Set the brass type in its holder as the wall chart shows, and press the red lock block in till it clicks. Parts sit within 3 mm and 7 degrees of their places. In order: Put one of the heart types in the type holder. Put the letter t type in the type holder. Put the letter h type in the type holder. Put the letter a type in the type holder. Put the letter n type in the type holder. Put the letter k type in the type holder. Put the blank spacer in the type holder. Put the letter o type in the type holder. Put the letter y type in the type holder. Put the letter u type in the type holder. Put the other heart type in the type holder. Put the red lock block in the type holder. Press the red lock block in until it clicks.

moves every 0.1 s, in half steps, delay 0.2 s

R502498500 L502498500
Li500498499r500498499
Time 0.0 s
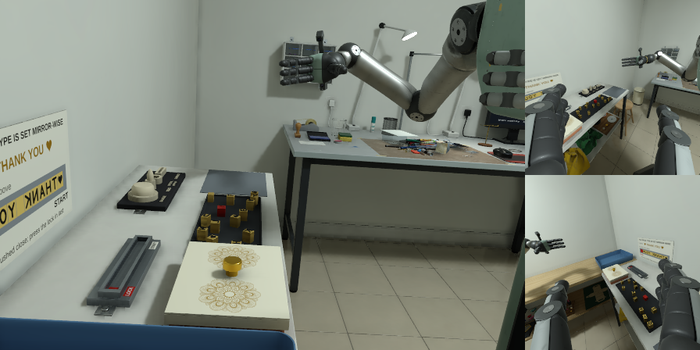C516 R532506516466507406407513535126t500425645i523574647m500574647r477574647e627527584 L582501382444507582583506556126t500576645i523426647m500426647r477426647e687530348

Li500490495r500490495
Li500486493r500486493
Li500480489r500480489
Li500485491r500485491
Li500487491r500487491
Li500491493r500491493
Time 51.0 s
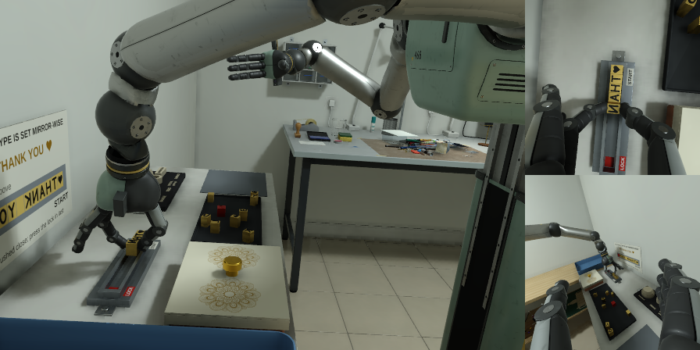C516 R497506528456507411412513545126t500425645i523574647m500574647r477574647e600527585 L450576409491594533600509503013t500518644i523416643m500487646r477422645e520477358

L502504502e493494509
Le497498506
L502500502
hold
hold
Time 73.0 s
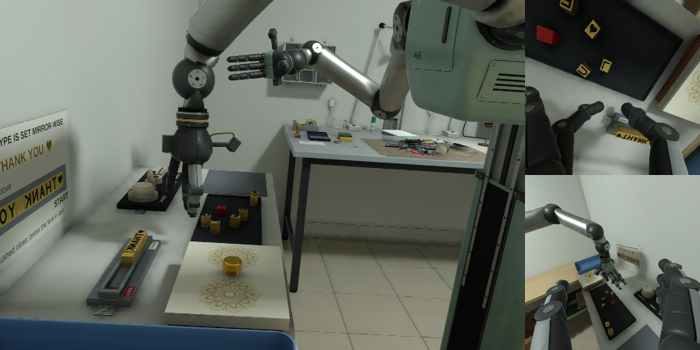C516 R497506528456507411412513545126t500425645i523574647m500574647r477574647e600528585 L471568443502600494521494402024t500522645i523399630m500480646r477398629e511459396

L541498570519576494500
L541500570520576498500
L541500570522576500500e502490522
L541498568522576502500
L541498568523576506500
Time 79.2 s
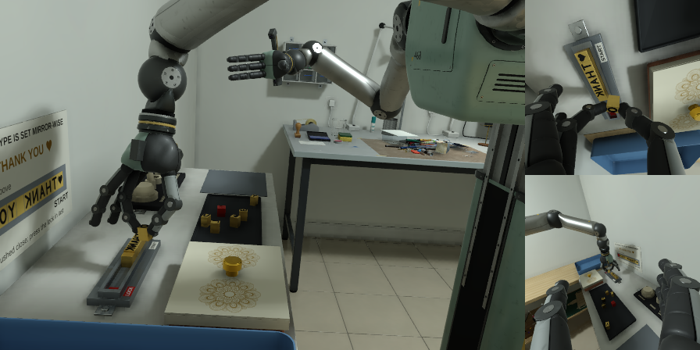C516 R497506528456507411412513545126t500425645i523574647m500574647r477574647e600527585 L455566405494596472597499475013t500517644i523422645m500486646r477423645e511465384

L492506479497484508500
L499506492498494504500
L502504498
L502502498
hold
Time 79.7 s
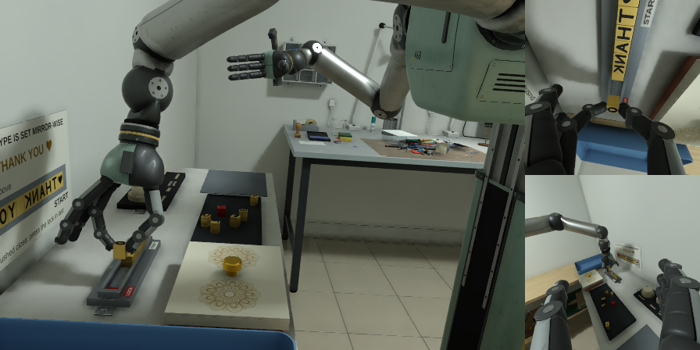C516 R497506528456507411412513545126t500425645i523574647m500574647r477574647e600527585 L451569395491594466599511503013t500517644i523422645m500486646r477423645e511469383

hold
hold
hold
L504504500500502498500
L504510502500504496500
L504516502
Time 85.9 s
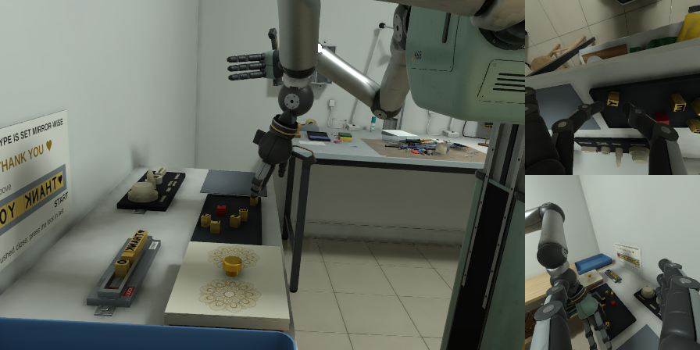C516 R497506528456507411412513545126t500425645i523574647m500574647r477574647e600527585 L501574490472594520468510406025t500522645i523397629m500479647r477398629e511465415

L496514500t500497500m500502500
L500506500t500494500m500505500
L502502498m500505500
Lt500494500m500505500
Lt500494500m500505500
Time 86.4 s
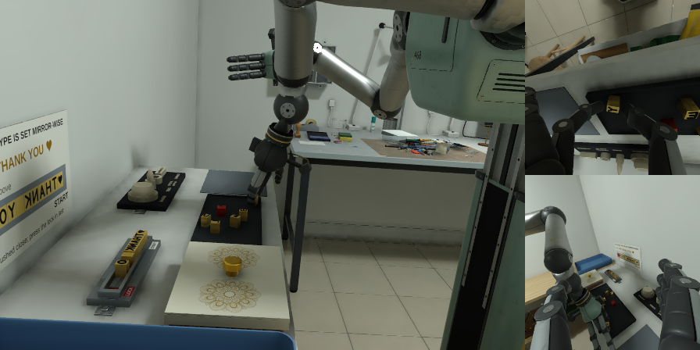C516 R497506528456507411412513545126t500425645i523574647m500574647r477574647e600527585 L500578491472594520468510406020t500519645i523397629m500482647r477398629e511468416

Lt500498499m500502499
Lt500496498i500502502m500507497r500502501
Lt500493496i500506505m500512495r500506505
L502492500t500491496m500514494r500506505
L502482500i500506505m500513495r500506505
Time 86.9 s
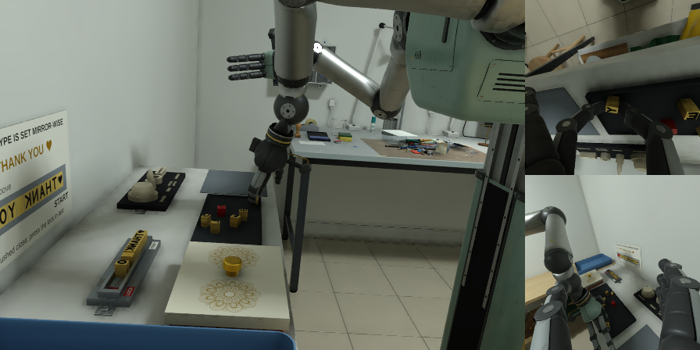C516 R497506528456507411412513545126t500425645i523574647m500574647r477574647e600527585 L499578491472594520468510406014t500517645i523398630m500484647r477399630e511468416

L500470498i500506505r500506505
L500462496i500507505r500507505e501474492
L497460486500494498500i500507505r500507504e501472488
L487460471500484496500r500507504e500472478
L472468447501468492500i500505503r500507504e498478460
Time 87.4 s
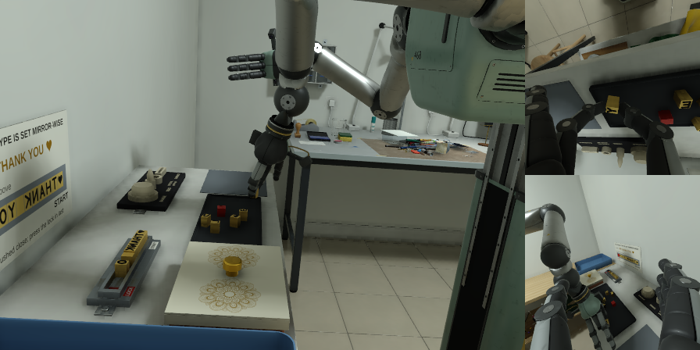C516 R497506528456507411412513545126t500425645i523574647m500574647r477574647e600527585 L499572490472594520468510406013t500516645i523408638m500485646r477409638e511462414

L458478422499454488500r500507504
L452488406499444486500r500507504
L448494401497438488500i500503502
L445498399497436490500
L448498401495438492500e501502454
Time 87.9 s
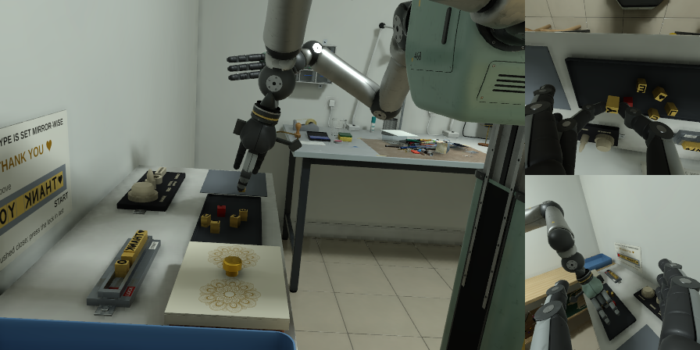C516 R497506528456507411412513545126t500425645i523574647m500574647r477574647e600528585 L489566471476597509508511401013t500516645i523414642m500485646r477419644e510460399

L445498399495438494500e502500462
L445498399494438497500
L447500399494436499500i500499499r500501500
L445498399492436503500
L446498401492438505500
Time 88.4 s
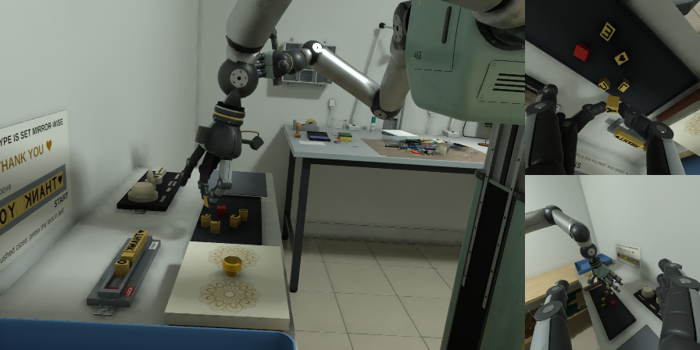C516 R497506528456507411412513545126t500425645i523574647m500574647r477574647e600527585 L474566443482598492564505424013t500516645i523416643m500485646r477421645e511462387

L446500401490438505500i500502501r500501500e500510496
L445502399491438507500e498512502
L446502401489440509500
L452506408489446511500
L460508426491456511500
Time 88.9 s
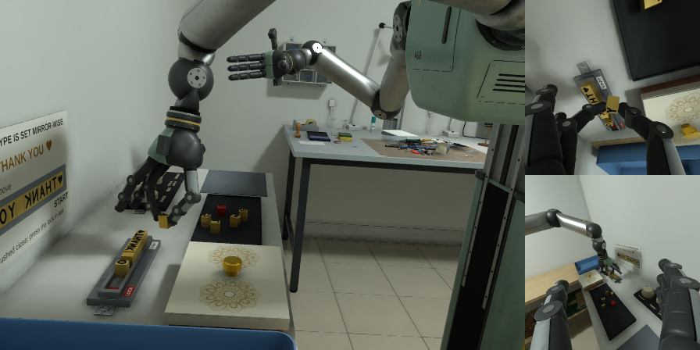C516 R497506528456507411412513545126t500425645i523574647m500574647r477574647e600528585 L459566415488596475596505473013t500516645i523417643m500485646r477423645e511465385

L475508450495470509500
L490506477496486504500
L499504490498496502500
L502502496
hold
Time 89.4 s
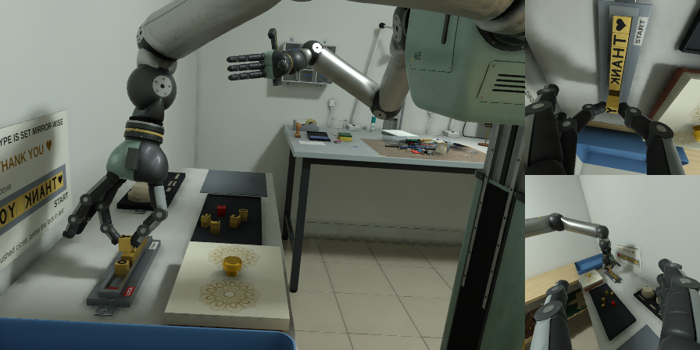C516 R497506528456507411412513545126t500425645i523574647m500574647r477574647e600528585 L451569400492594466599510503013t500516645i523418643m500485646r477423645e510470386

L502500498
L502500500
hold
hold
hold
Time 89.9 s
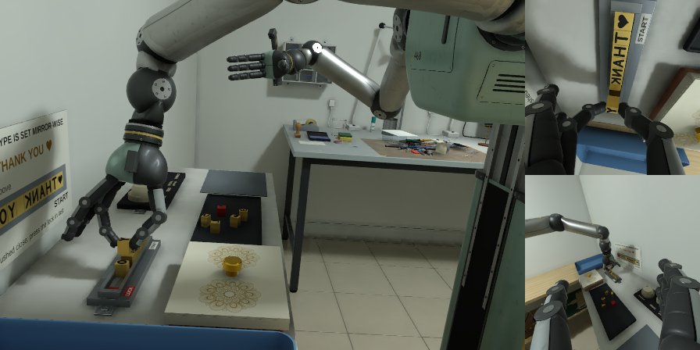C516 R497506528456507411412513545126t500425645i523574647m500574647r477574647e600528585 L451569400491594466599510503013t500516645i523418643m500485646r477423645e510470386

L502504498
L502510498
L504514500
L504516500
L504518498
L502516498
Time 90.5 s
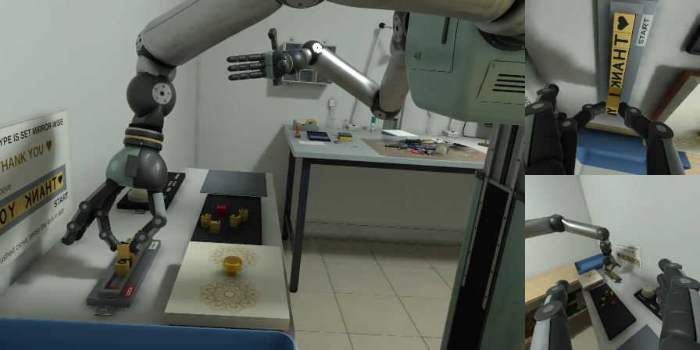C516 R497506528456507411412513545126t500425645i523574647m500574647r477574647e600528585 L451572400491594466599510502013t500516645i523418643m500485646r477423645e510472387

L502512500500500502500
L502510500
L504508500
L502504500
L502502502
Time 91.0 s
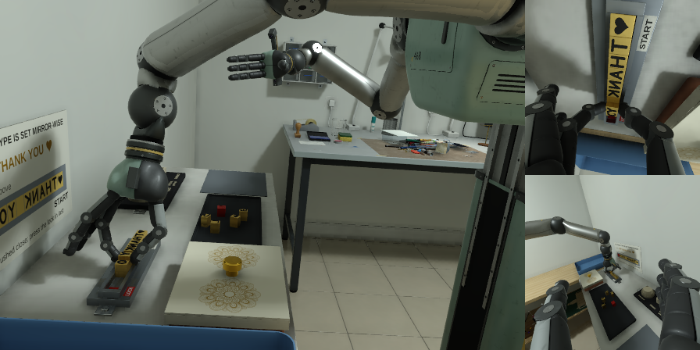C516 R497506528456507411412513545126t500425645i523574647m500574647r477574647e600528585 L451576400490594466599511503013t500516645i523418643m500485646r477423645e510475387

L502502504
hold
hold
L502502502t500496499m500507498
Lt500501500m500501500
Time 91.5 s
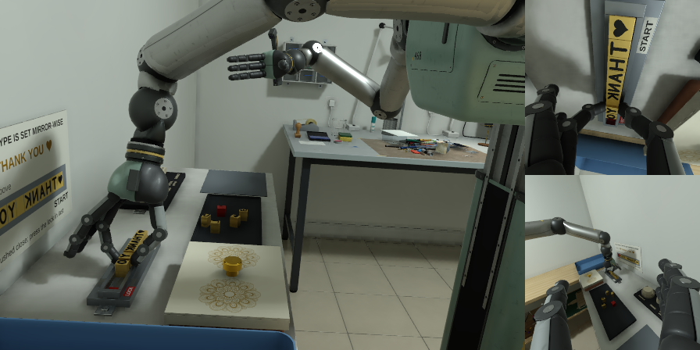C516 R497506528456507411412513545126t500425645i523574647m500574647r477574647e600528585 L451577400491594466599511503013t500515644i523418643m500485646r477423645e510475388

Lm500499500
Lt500501500
Lt500502500m500500499
Lm500500499
Lt500504500m500499499
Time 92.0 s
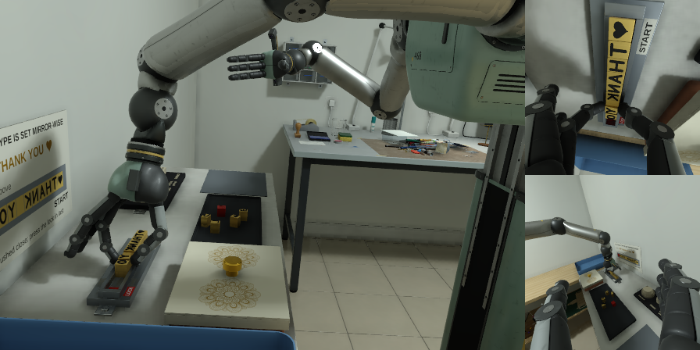C516 R497506528456507411412513545126t500425645i523574647m500574647r477574647e600528585 L451577401491594466599511502016t500516644i523418643m500482647r477423645e510475388

hold
L502498498t500505501m500498500
L502492498t500505501
L502482498
L502474498t500501500i500493496r500492496
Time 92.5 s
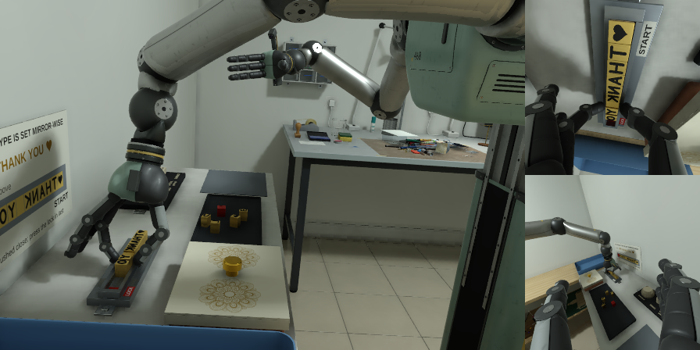C516 R497506528456507411412513545126t500425645i523574647m500574647r477574647e600528585 L451576401490594466599511502022t500521645i523418643m500481646r477423645e510475388

Re496496502 L506472503502506498500i500488492r500483491e500476500
L511472511502514496500i500488492r500483491
L519472526505530493500i500489492r500487491
L529480545509552491500i500490493r500490492
L536488559511568489500i500493494r500496496
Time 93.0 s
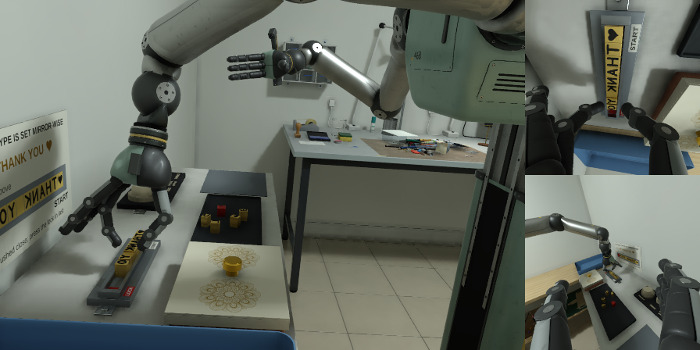C516 R497506528456507411412513545126t500425645i523574647m500574647r477574647e600527585 L453569405489595470599508490024t500522645i523405635m500481646r477404635e511468385

L543494568511578489500r500494495
L546498572511580491500i500498498m500499500r500494495e506478483
L542498572510580495500r500494494e507478485
L542500572510582499500r500497497e505482489
L544500572508584503500r500498498
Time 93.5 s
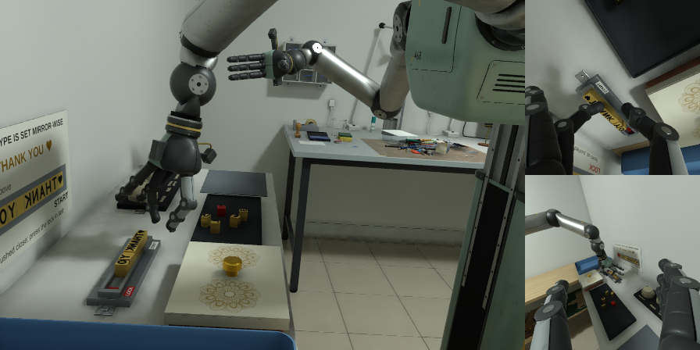C516 R497506528456507411412513545126t500425645i523574647m500574647r477574647e600528585 L463568424481598489568505427024t500522645i523401632m500480646r477399631e513461379

L546502572507582507500i500496496r500498498
L544504572505580512500
L539508568503578514500r500496496e499494508
L536510559503570514500r500496496e499494508
L527508544503550512500r500497497
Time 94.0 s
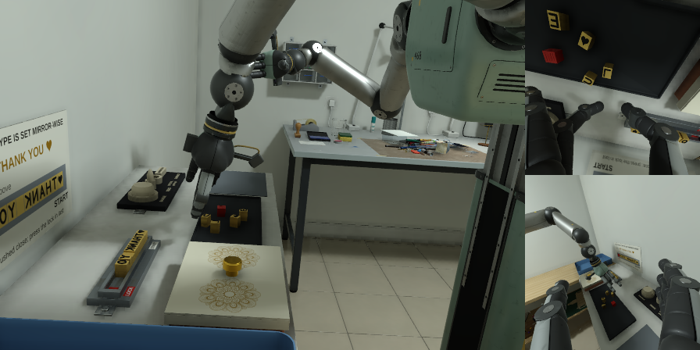C516 R497506528456507411412513545126t500425645i523574647m500574647r477574647e600527585 L474569445474596512496511401025t500522645i523400631m500480646r477400632e513459378

L519510524501528508500
L509508509500512504500
L504504502r500497498
L502502498
Lr500496497
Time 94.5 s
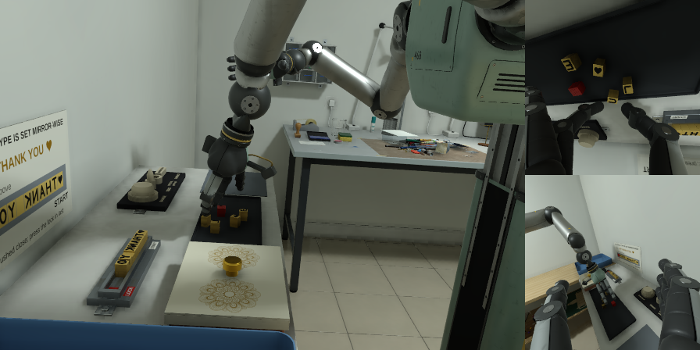C516 R497506528456507411412513545126t500425645i523574647m500574647r477574647e600527585 L477572452471594519470510405025t500522645i523400631m500480646r477401632e513459380

L500500498r500498498
hold
hold
Lr500497498
hold
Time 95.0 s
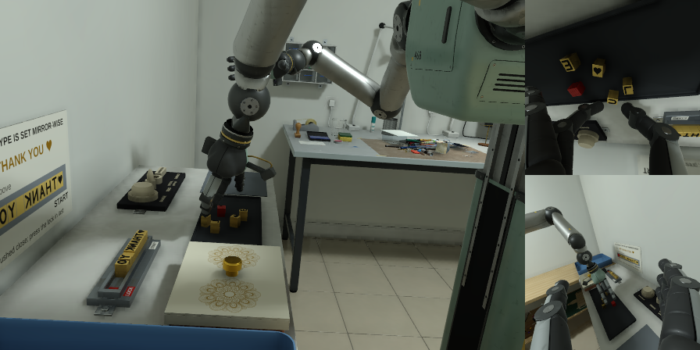C516 R497506528456507411412513545126t500425645i523574647m500574647r477574647e600527585 L477572452471594519470510405025t500522645i523400631m500480646r477400631e513460380

Lr500498498
hold
L500502500500502500500
L498508502500504502500
L494516505500504502500
